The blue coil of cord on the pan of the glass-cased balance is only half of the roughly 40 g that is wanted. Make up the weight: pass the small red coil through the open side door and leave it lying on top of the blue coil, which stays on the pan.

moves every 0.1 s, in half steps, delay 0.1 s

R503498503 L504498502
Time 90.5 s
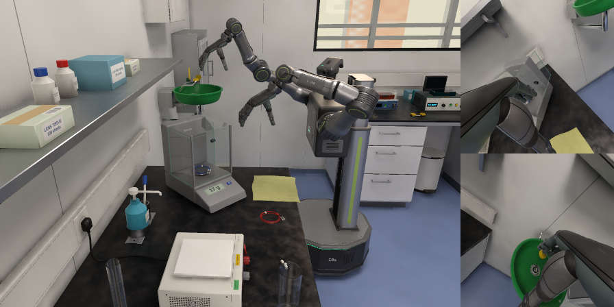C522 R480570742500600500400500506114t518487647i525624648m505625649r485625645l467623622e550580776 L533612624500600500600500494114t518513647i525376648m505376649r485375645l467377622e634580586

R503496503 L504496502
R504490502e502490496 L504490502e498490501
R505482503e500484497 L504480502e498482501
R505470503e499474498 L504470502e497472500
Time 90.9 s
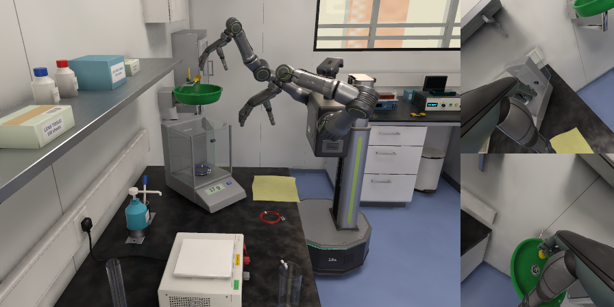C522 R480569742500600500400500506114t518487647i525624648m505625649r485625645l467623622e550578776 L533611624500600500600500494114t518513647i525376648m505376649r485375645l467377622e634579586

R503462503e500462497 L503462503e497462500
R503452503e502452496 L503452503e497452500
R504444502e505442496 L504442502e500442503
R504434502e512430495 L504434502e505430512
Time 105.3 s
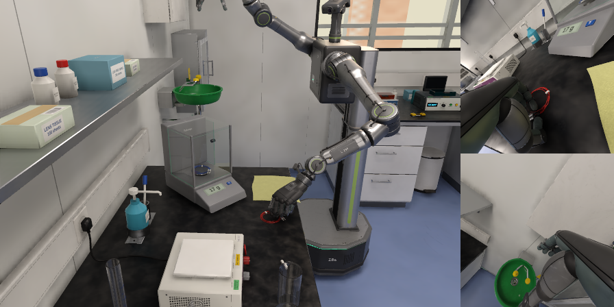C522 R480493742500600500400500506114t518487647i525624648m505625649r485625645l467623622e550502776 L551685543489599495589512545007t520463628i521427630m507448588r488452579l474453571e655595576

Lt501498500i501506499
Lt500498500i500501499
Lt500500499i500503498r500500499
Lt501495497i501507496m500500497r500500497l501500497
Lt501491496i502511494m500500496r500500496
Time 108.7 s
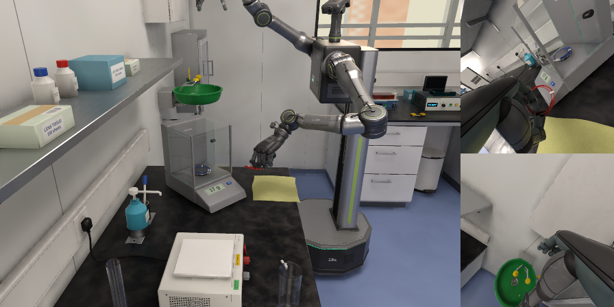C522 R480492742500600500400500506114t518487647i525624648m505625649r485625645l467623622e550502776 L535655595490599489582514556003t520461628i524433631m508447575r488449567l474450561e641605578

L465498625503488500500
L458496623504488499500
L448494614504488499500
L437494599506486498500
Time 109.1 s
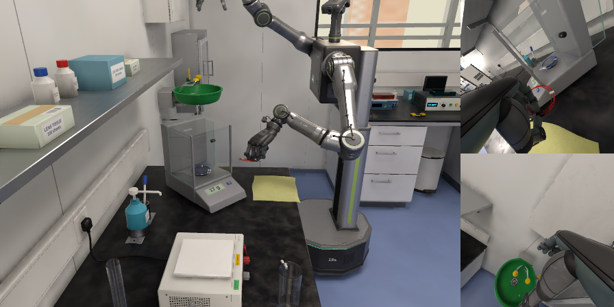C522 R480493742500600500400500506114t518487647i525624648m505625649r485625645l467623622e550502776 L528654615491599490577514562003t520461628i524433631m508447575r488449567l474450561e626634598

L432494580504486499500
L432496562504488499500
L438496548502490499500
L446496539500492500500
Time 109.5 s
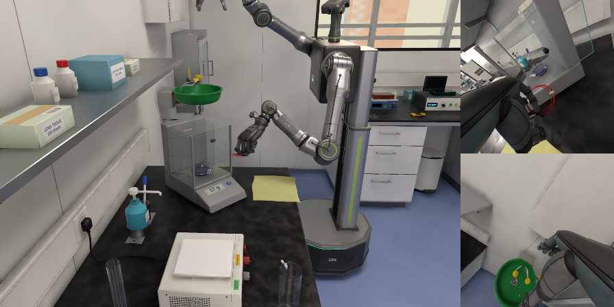C522 R480493742500600500400500506114t518487647i525624648m505625649r485625645l467623622e550502776 L517654627492599492572511568003t520461628i524433631m508447575r488449567l474450561e608647618

L463496527
R505498503
hold
Lt503487494
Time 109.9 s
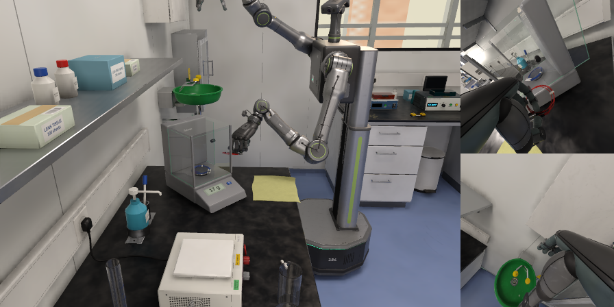C522 R480493742500600500400500506114t518487647i525624648m505625649r485625645l467623622e550502776 L512654630492599492571511570003t520461628i524433631m508447575r488449567l474450561e602649624

hold
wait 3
L501498502500498500500
L500498500
hold
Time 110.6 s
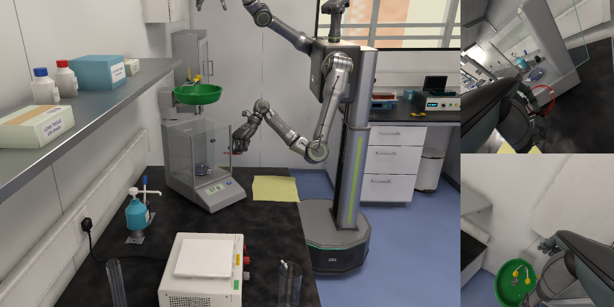C522 R480492742500600500400500506114t518487647i525624648m505625649r485625645l467623622e550502776 L512654630492599492571511570003t520461628i524433631m508447575r488449567l474450561e602649624

hold
hold
L495498491496496498500
L487498482493492498500
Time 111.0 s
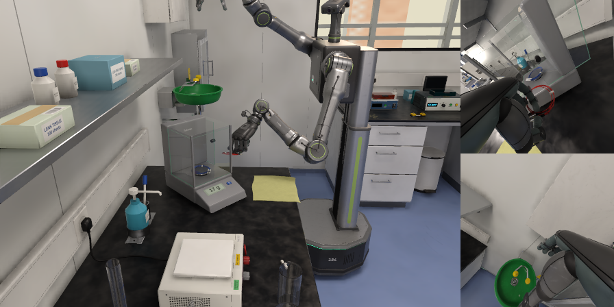C522 R480492742500600500400500506114t518487647i525624648m505625649r485625645l467623622e550502776 L512654630492599492570511570003t520461628i524433631m508447575r488449567l474450561e602649625

L476498473489488496500
L471498467485486495500
L470498465483482493500t504487494
L470498465481480493500
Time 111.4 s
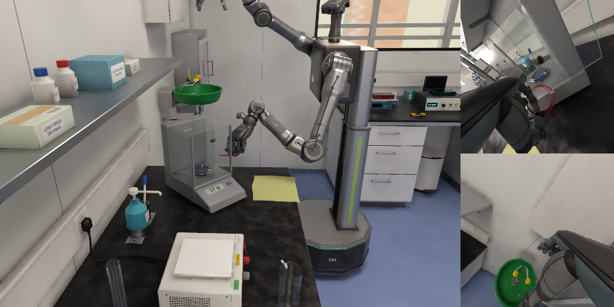C522 R480492742500600500400500506114t518487647i525624648m505625649r485625645l467623622e550502776 L508654624496599485566514574003t520461628i524433631m508447575r488449567l474450561e598648626

L471498467478478496500
L470496471476480497500
L471496475474484504500
L469498479472490508500
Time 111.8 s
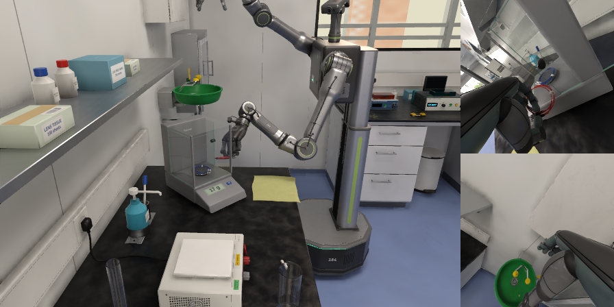C522 R480492742500600500400500506114t518487647i525624648m505625649r485625645l467623622e550502776 L502654617501596472556523580003t521461628i524433631m508447575r488449567l474450561e590648634

L470500484473498515500
L470498486476504521500
L471498488481514521500
L471498488487520519500
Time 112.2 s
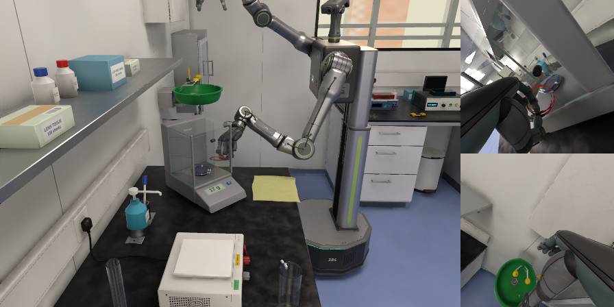C522 R480492742500600500400500506114t518487647i525624648m505625649r485625645l467623622e550502776 L496654614492591459554538575003t521461628i524433631m508447575r488449567l474450561e591651638

L473498487496526514500
L474496483505528506500
L476494481511526498500
L477494480515526493500t505487494
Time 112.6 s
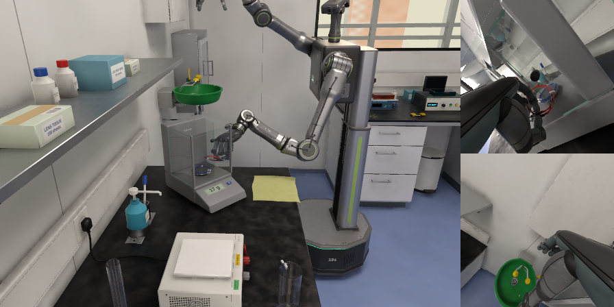C522 R480492742500600500400500506114t518487647i525624648m505625649r485625645l467623622e550502776 L491654612483590460561541568003t521461628i524433631m508447575r488449567l474450561e594651634

L479496481518522490500
L479494481519520489500
L477494480519514486500
L475494477521508485500
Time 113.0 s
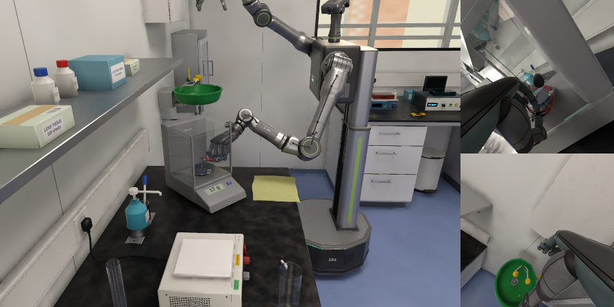C522 R480492742500600500400500506114t518487647i525624648m505625649r485625645l467623622e550502776 L487654609485595472572531563003t522461628i524433631m508447575r488449567l474450561e593644623

L475498477519500486500
L476500478518494490500
L477500483515488493500
L481498484512486495500
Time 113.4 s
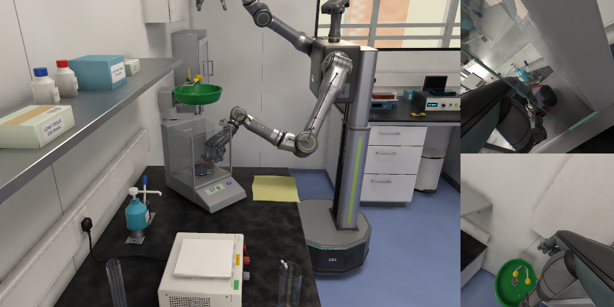C522 R480493742500600500400500506114t518487647i525624648m505625649r485625645l467623622e550502776 L482655605493598483573517566003t522461628i524433631m508447575r488449567l474450561e586635616

L484498487509486495500
L487500491506488498500
L491502492504490499500
L493506495503492500500
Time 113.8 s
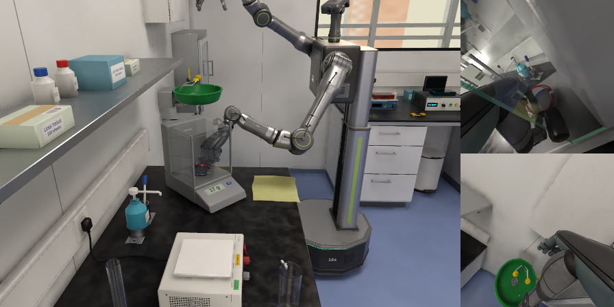C522 R480492742500600500400500506114t518487647i525624648m505625649r485625645l467623622e550502776 L479655603496599487569512572003t522461628i524433631m508447575r488449567l474450561e582633617

L497508497
L500508500
L501506502
hold
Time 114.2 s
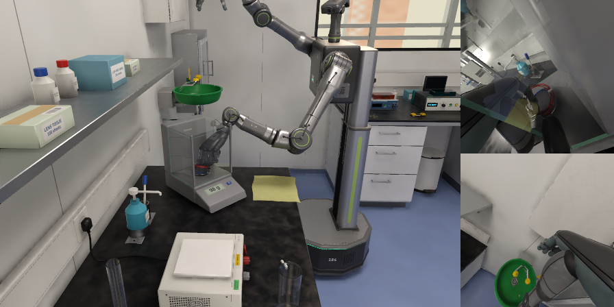C522 R480492742500600500400500506114t518487647i525624648m505625649r485625645l467623622e550502776 L478657602497599488567511574003t523461628i524433630m508447575r488449567l474450561e580632617

hold
hold
Lt502490495i500510494
Lt501496499i500503499
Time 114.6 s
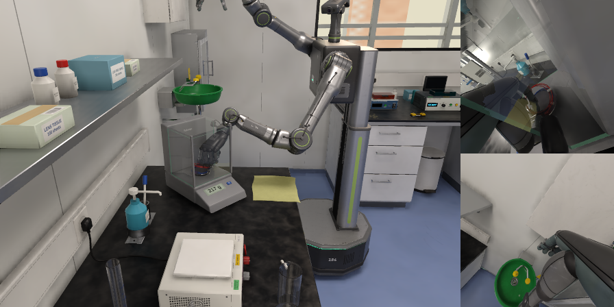C522 R480492742500600500400500506114t518487647i525624648m505625649r485625645l467623622e550502776 L478657602496599488567511574003t523461628i524433630m508447575r488449567l474450561e581633618

Lt500501500i500499500
hold
Lt500501500i500498500
Lt500502500
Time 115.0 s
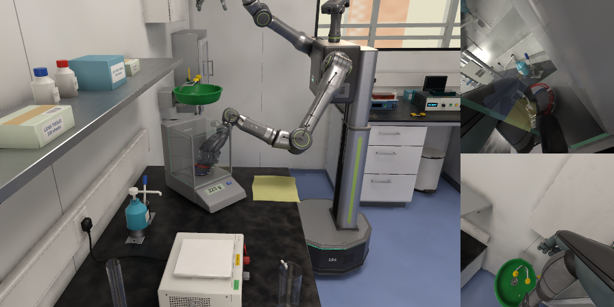C522 R480492742500600500400500506114t518487647i525624648m505625649r485625645l467623622e550502776 L478658602497599488567511574005t523462628i524432630m508447575r488449567l474450561e581633618

Lt500504500i500496500
Lt500505500
Lt500502500m500500501r500500501
Lt499499500i499497500m500501506r500501502l500500503
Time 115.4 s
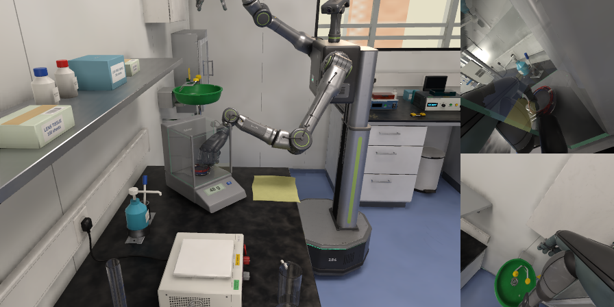C522 R480492742500600500400500506114t518487647i525624648m505625649r485625645l467623622e550502776 L478658602497599488567511574011t523466628i524428630m508447575r488449567l474450561e581633618

Lt498496500i498498500m500501507r500503507l501503506
L503488503m500500507r500502504l500502504
L504482502498500501500i498500500m500500507r500503505l501503504
L507480505496506498500t499499500m500500506r500502504l501502503
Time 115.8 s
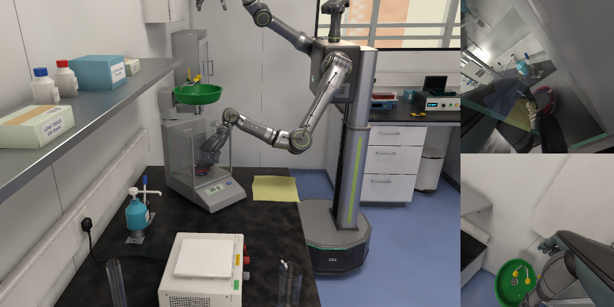C522 R480492742500600500400500506114t518487647i525624648m505625649r485625645l467623622e550502776 L478657602496599488567511574008t521463628i522426630m508448584r488452572l474453566e580632617

L514486507495512497500l501501503
L518492511492520494500r500500503l501500502
L522496513492524494500m500500501
L528498518488526495500r500499502l500499502
